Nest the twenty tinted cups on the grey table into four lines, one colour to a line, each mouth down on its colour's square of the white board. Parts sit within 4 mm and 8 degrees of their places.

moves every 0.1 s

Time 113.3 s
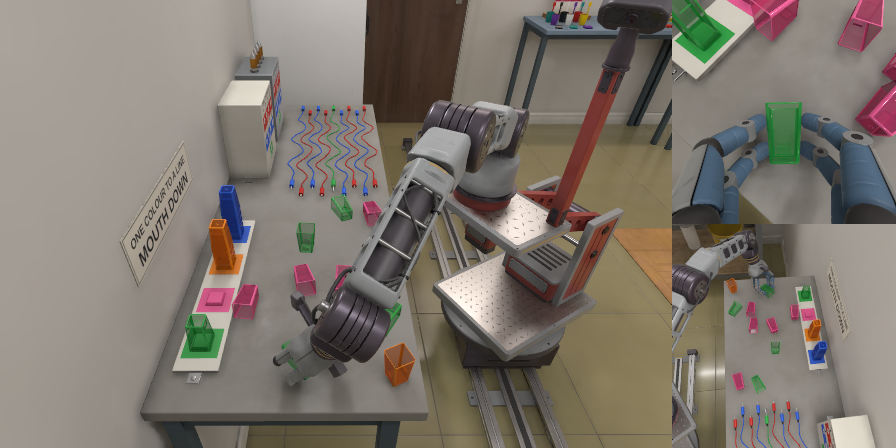C537 R482664365468586540578499562036t519474647i518526647m482524647r482477647e550581416

Rm500491497
Ri500492498m500492498
hold
R500499500
R499492500498502501500
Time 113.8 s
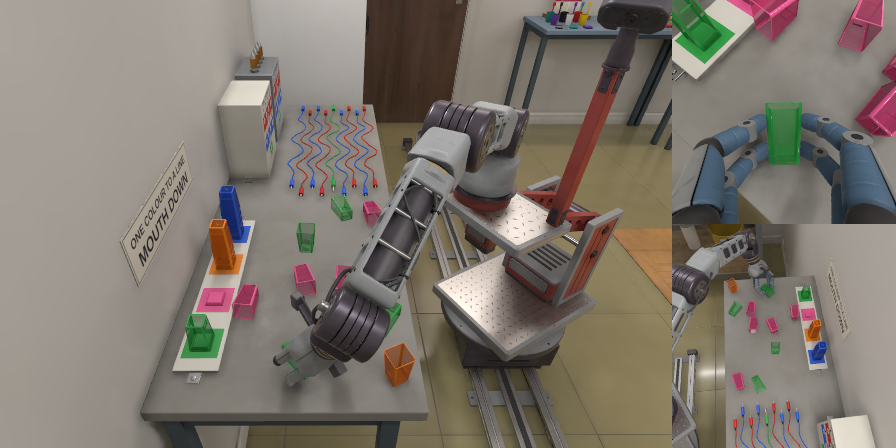C537 R482664365468586540578500562034t519475646i518525647m482523647r482477647e550581416

R498484501496504502500
R494475503491508505500
R489471504485514507500
R482469506478520510500
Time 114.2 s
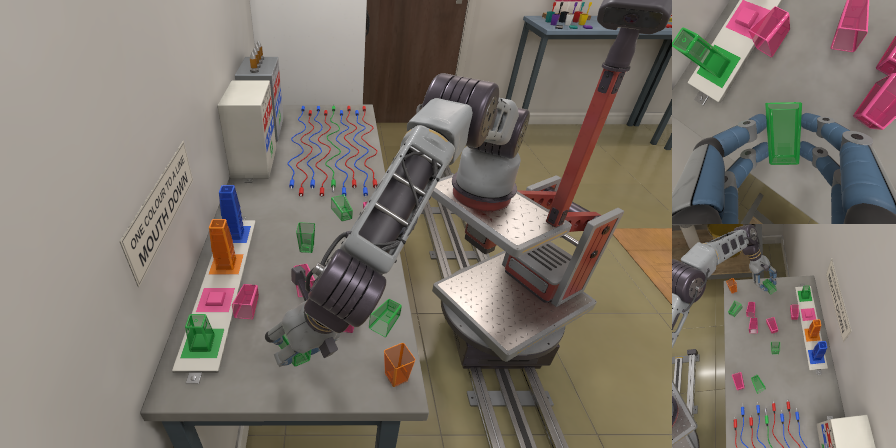C537 R479654365466589531586516548034t519475646i518525647m482523647r482477647e550572421

R476471508474525513500
R474474509472527514500
R473479509471527514500
R472483509471527514500
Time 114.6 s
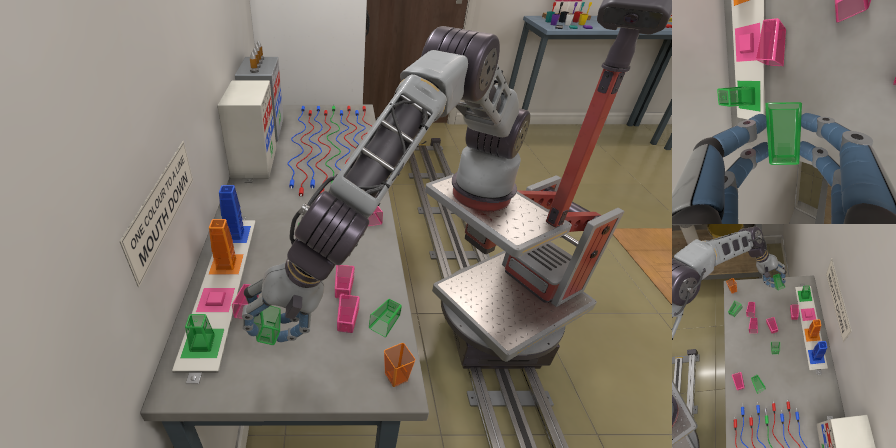C537 R467644369455589509589545500034t519475646i518525647m482523647r482477647e550556432

R472485509471527514500
R473489508472527514500
R473491508472526513500
R474493508473525513500
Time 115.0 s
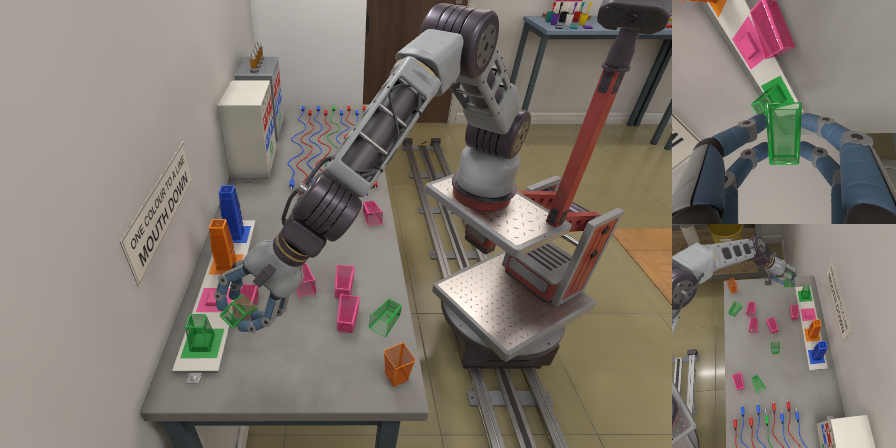C537 R455639372438579494569550448034t519475646i518525647m482523647r482477647e550549439

R475494508474525513500
R477496506475524512500
R477498506475524512500
R477499506474524513500
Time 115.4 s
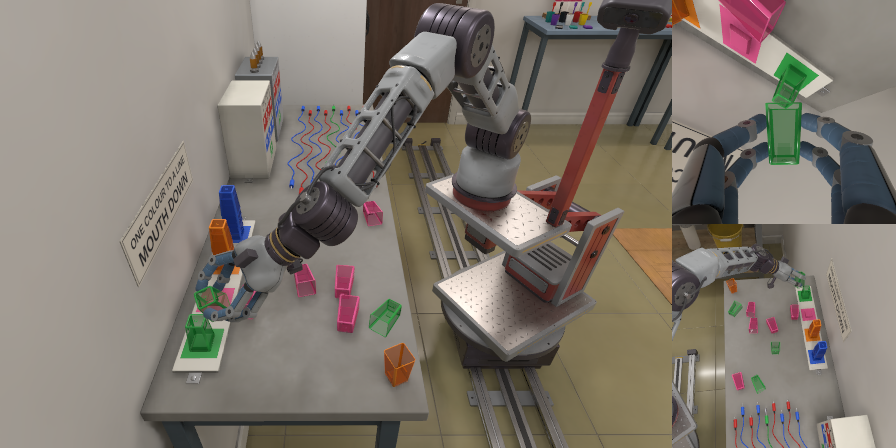C537 R446637374425566492541537417034t519475646i518525647m482523647r482477647e548549441

R477501506474524513500
R480502505476522512500
R484505503480519510500
R490508502485514507500
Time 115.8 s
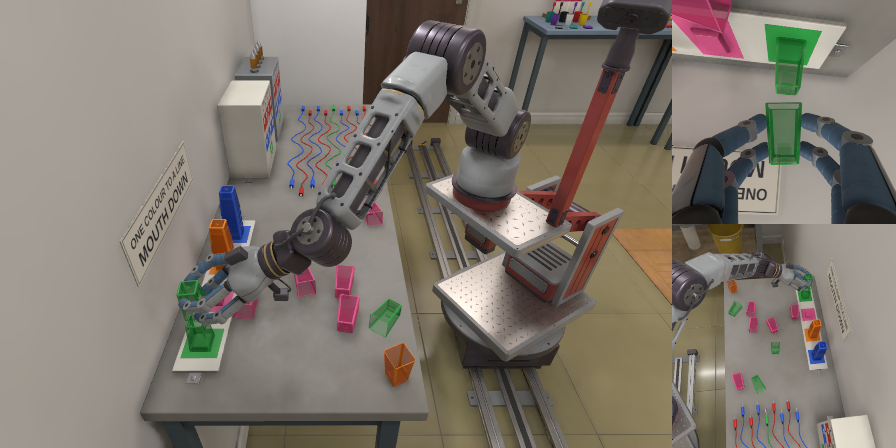C537 R437638377413549499505508400034t519475646i518525647m482523647r482477647e545555437

R494509501491509505500
R498506501495505503500
hold
R500499500500500500500
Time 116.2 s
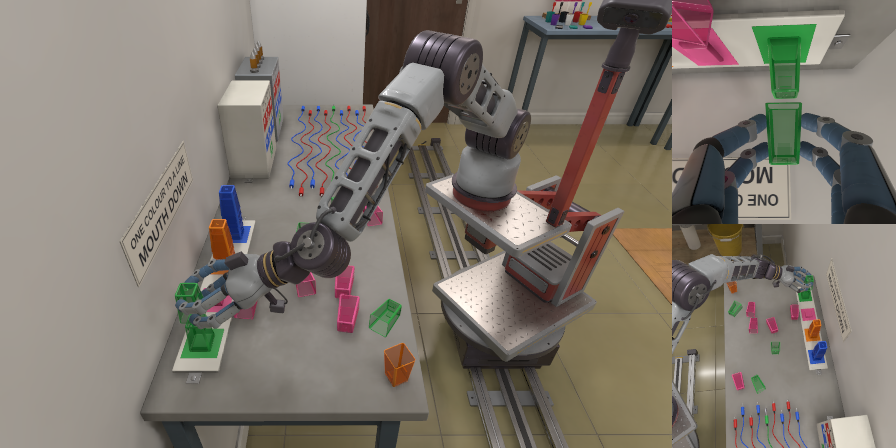C537 R436640377411546502499501400034t519475646i518525647m482523647r482477647e544558435

hold
R500500500
R501501500
R501505499501500499500
R502510498
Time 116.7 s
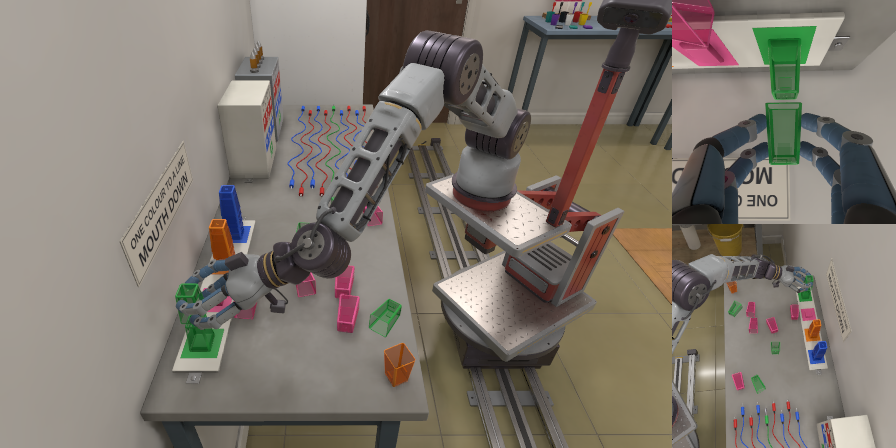C537 R436641377411546502499502400034t519475646i518525647m482523647r482477647e544559435

R501519498501500499500
R500525499
R500527499
R500523500
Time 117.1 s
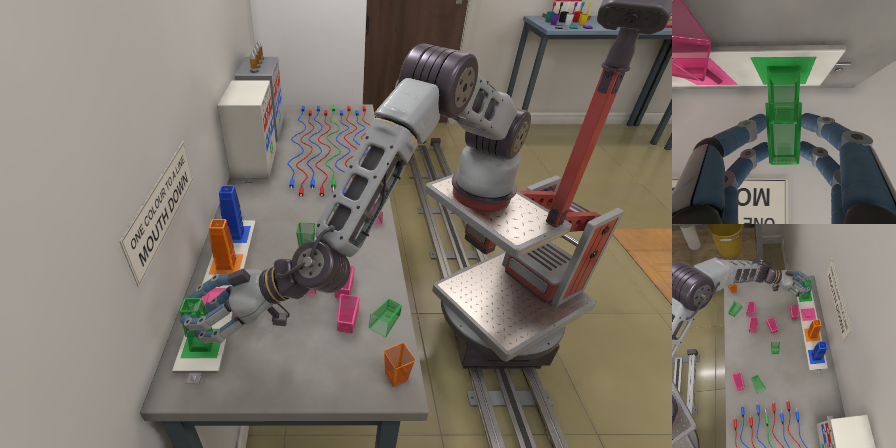C537 R436650376412547502499503400034t519475646i518525647m482523647r482477647e542564432

R500517500
R500510500
R500504500
R500501500
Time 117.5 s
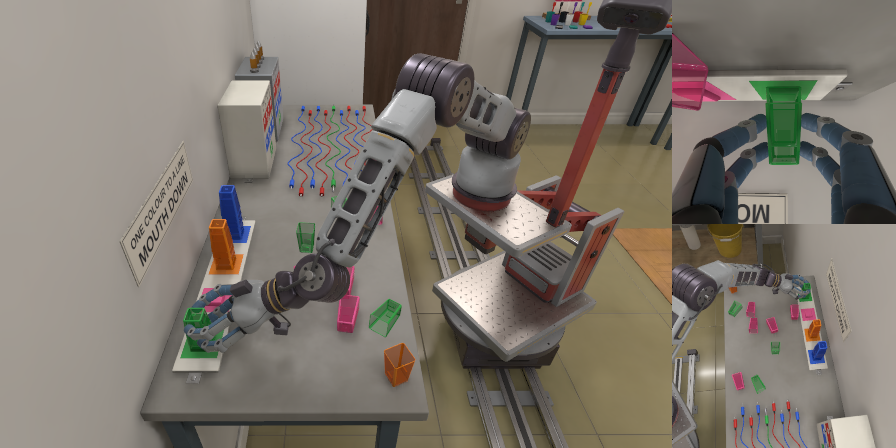C537 R436655376412547502499503400034t519475646i518525647m482523647r482477647e541567431

Rr500506498
hold
Rt500504499i500494499m500495499r500505499
Rt500501500i500498500m500498500r500502500
R500501500t500499500i500501500m500501500r500500501
Rr500499500
Rt500499500i500501500m500501500
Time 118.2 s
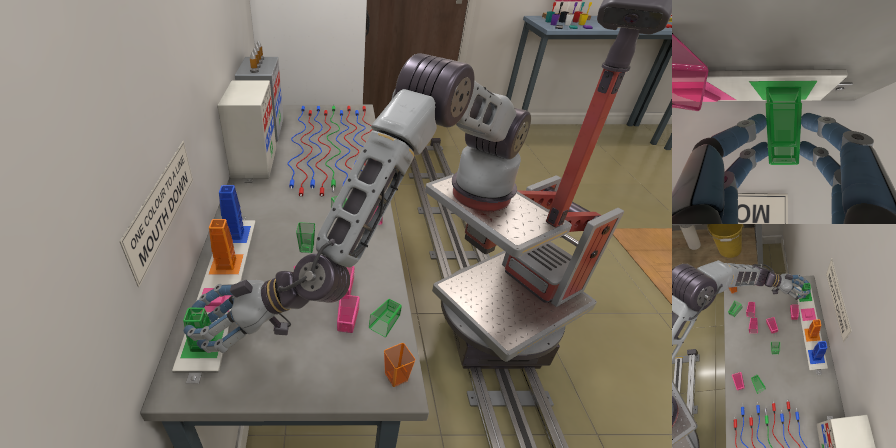C537 R436655376412547502499503400037t519474647i518527647m482524647r482476647e541567431

Rt500499500i500501500m500501500r500499500
Rt500497500i500503500m500503500r500497500
Rt500494500i500506500m500508500r500492500
Rt500491500i500509500m500511500r500489500
Rt500492500i500508500m500510500r500490500
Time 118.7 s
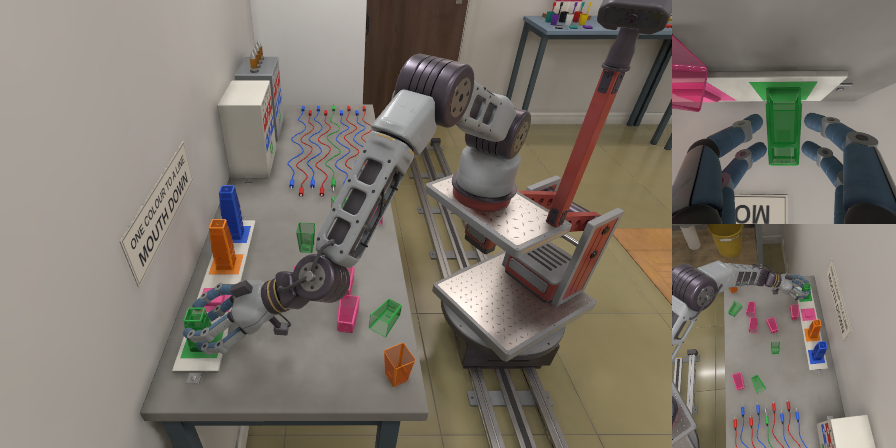C537 R436655376412547502499503400049t519468647i518532647m482531647r482469647e541567431

R501498500
R503494500
R509489501501499498500
R517485502502497496500
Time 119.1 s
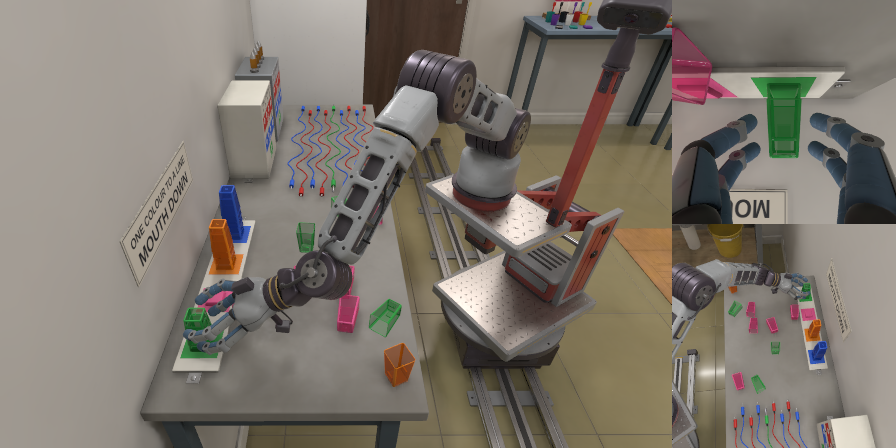C537 R438653376412548502500503400058t519463647i518537647m482537647r482463647e542564431

R529486504505494491500
R541489506508491487500
R550493509509489484500
R555496510510487483500
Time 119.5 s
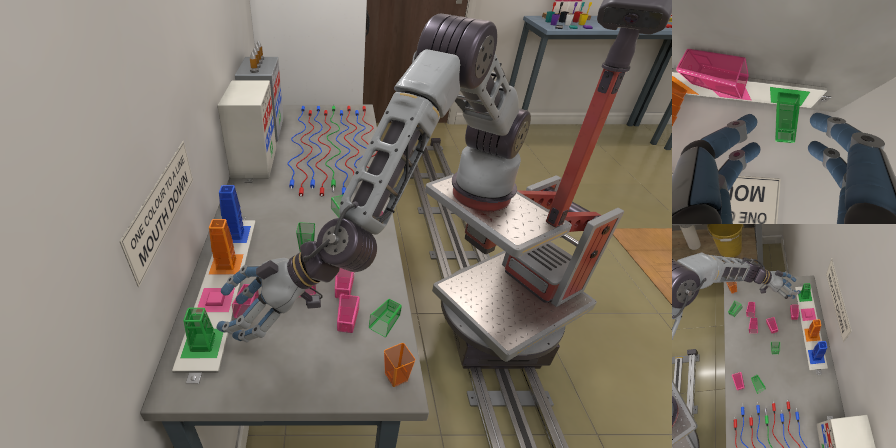C537 R454648379421562497513512402059t519463647i518537647m482537647r482463647e550550437

R557498511509486483500
R558499511508485483500
R557500511508484483500
R557500510507484484500
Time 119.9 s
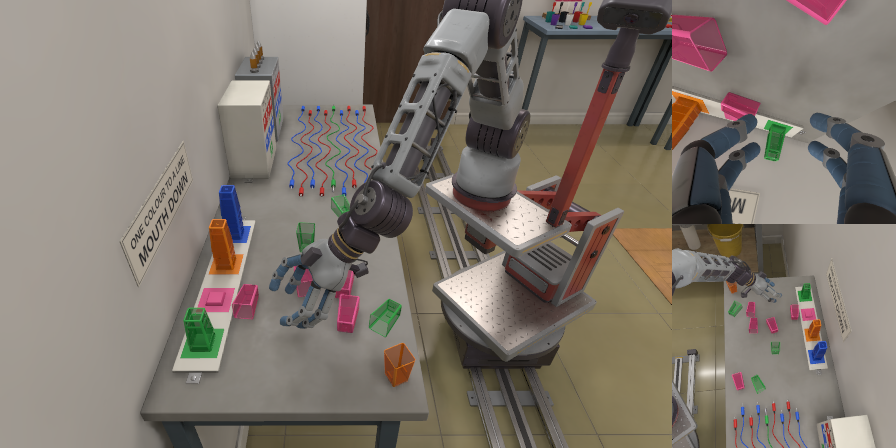C537 R479648383439579491537518409059t519463647i518537647m482537647r482463647e561537446

R556501510506484484500
R556502511505483484500
R555504510504483484500
R554505509503482484500
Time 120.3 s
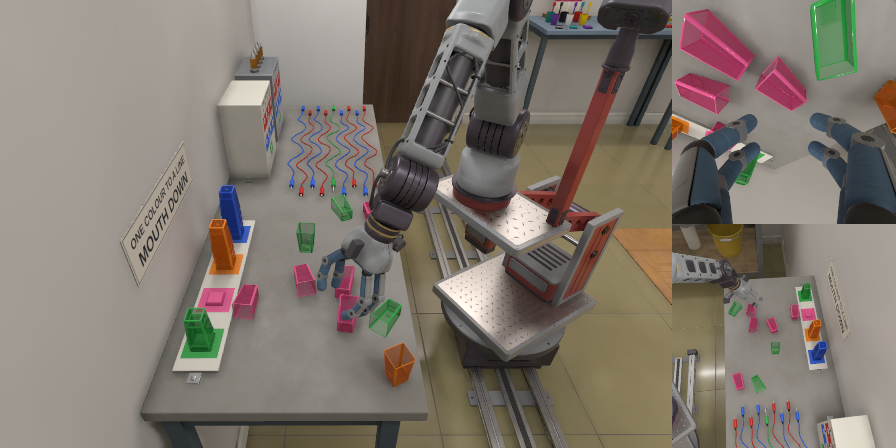C537 R503649387461591485561513422059t519463647i518537647m482537647r482463647e569529454

R548507509503483485500
R540508507502484487500
R528511504501488490500
R516513502500492493500
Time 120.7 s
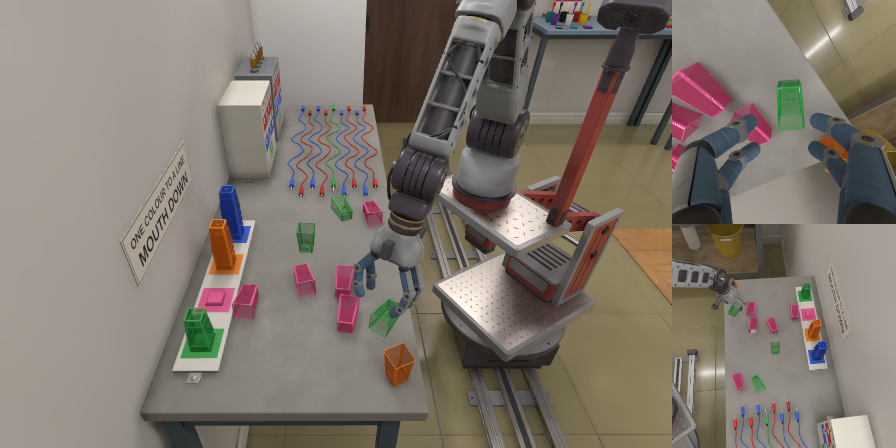C537 R521652390481596481578503438059t519463647i518537647m482537647r482463647e572526457

R506511501500496496500
hold
R500501500
hold
Rt500501500i500499500m500499500r500501500
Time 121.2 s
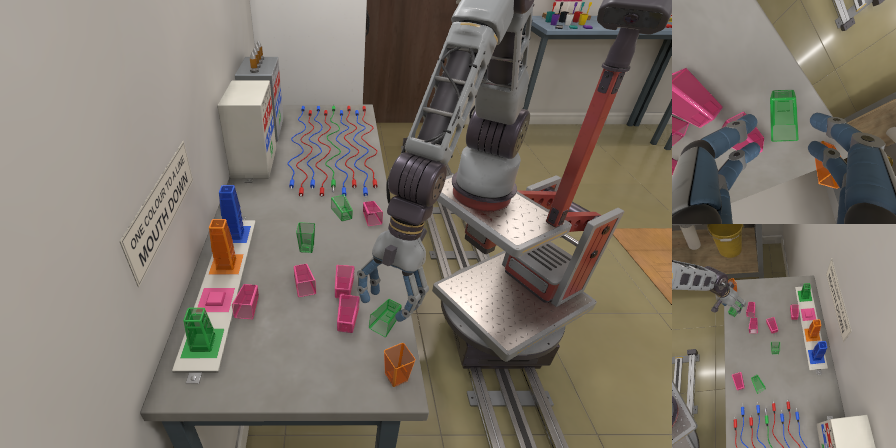C537 R523655390485597480580500441059t519463647i518537647m482537647r482463647e570527456

R500502500t500504500i500496500m500496500r500504500
R500505500500499499500t500505500i500495500m500495500r500505500
R500508500t500505500i500495500m500495500r500506500
R500511500t500505500i500495500m500494500r500506500
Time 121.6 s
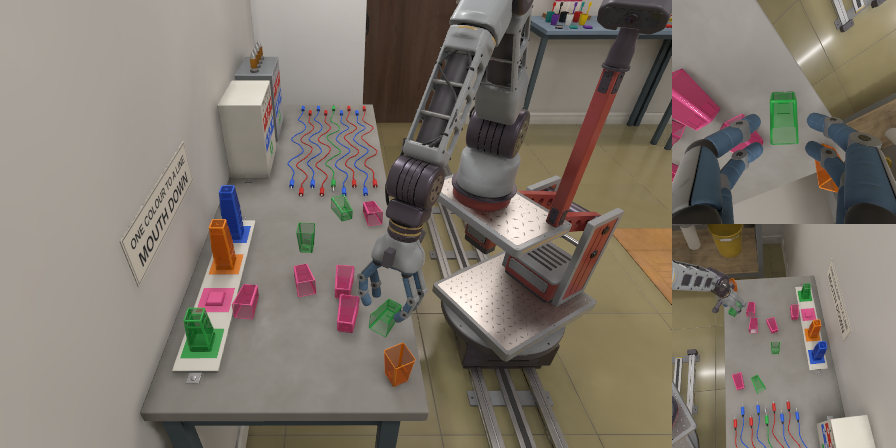C537 R523657390486597480581499441050t519467647i518533647m482533647r482467647e569527455

R500512499t500505500i500495500m500494500r500506500
R500511499t500505500i500494500m500494500r500506500
R499508499t500505500i500494500m500494500r500506500
R499506500t500505500i500494500m500494500r500506500
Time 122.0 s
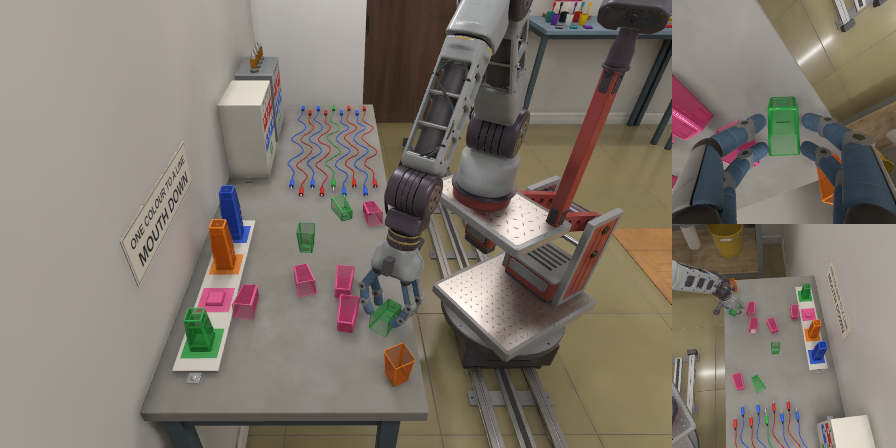C537 R523661390486597480581499441039t519473647i518528647m482527647r482473647e568529453

R500503500t500505500i500494500m500499500r500501500
Rt500505500i500494500m500499499r500500499
Rt500503499i500496499m500494498r500507498
Rt500505498i500493497m500489497r500511497
hold
Rm500490498
Rm500491498r500509498
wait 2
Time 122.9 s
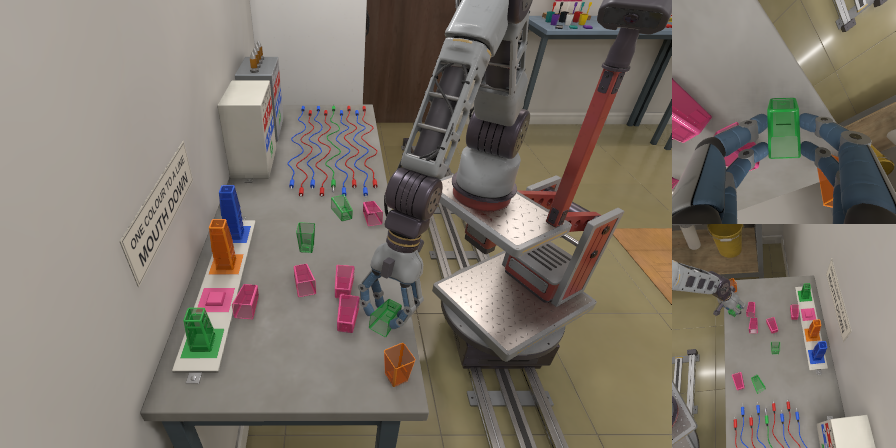C537 R523662390486597480581499441031t519477647i518523646m482526647r482475647e567530453

R499495499501499501500
R498488499503498501500
R493480498507494503500
R486474497512489506500
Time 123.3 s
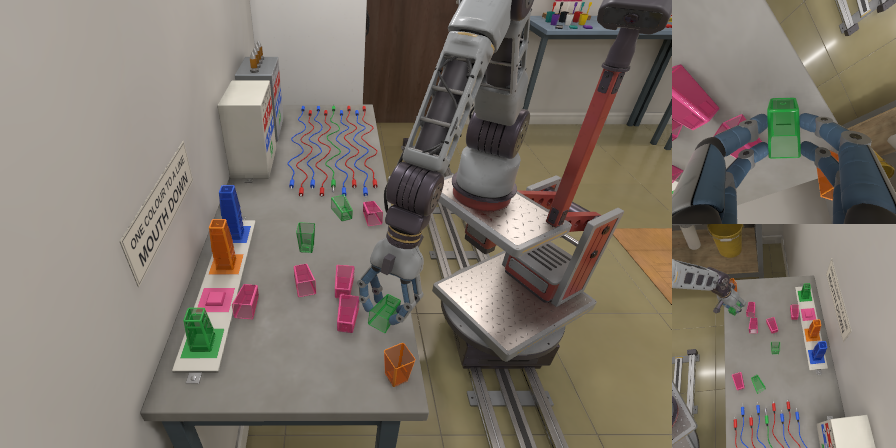C537 R521658389485598485583504445031t519477647i518523646m482526647r482474647e569529453

R476471494517484509500
R465472492522479512500
R458476491526476513500
R455479490527476514500
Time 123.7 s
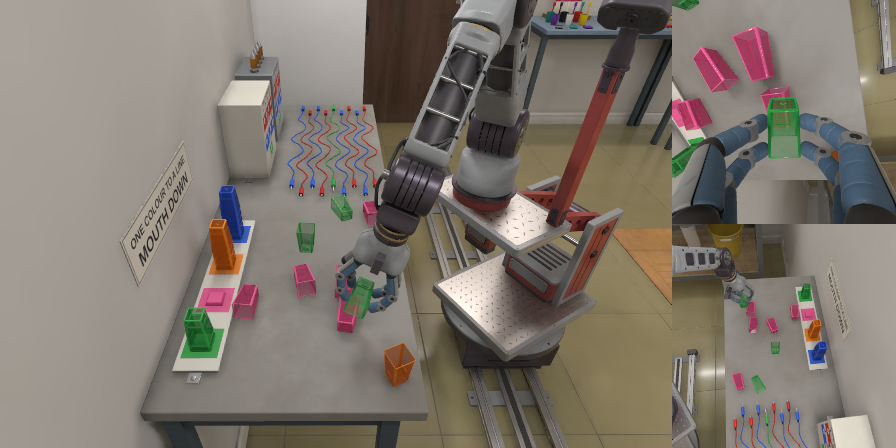C537 R507646387471595508592530476031t519477647i518523646m482526647r482474647e568532448

R453483490527476515500
R452486490527475515500
R451489490527475515500
R451491491527475515500
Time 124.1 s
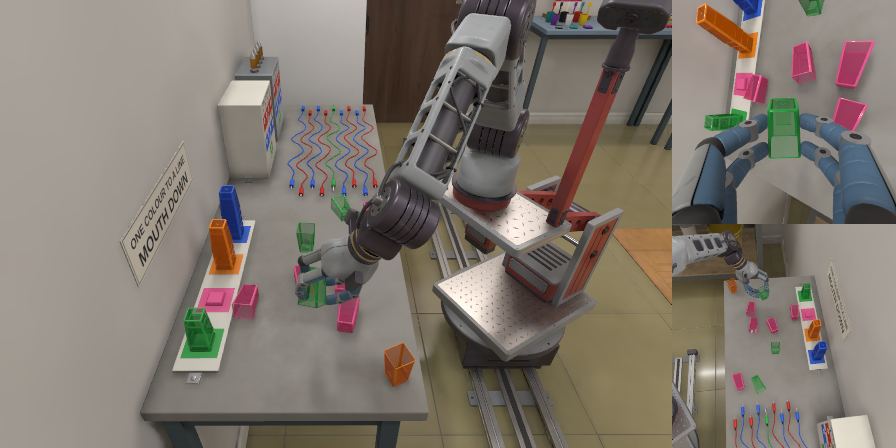C537 R486639384447580528584548524031t519477647i518523646m482526647r482474647e563542437

R451493491527475515500
R451495491527474514500
R451497492527474514500
R451498493527474515500
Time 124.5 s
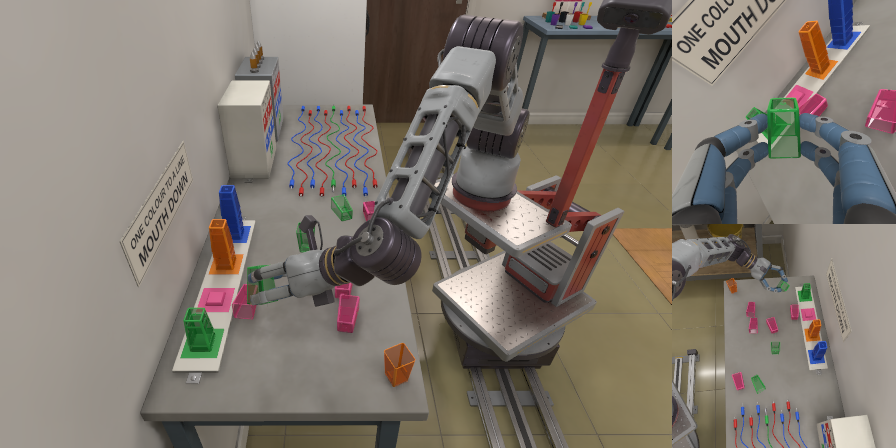C537 R465635380422555530557543569031t519477647i518523646m482526647r482474647e557552430

R452500493528474515500
R453502494528474515500
R458504495525476514500
R466507496522478512500
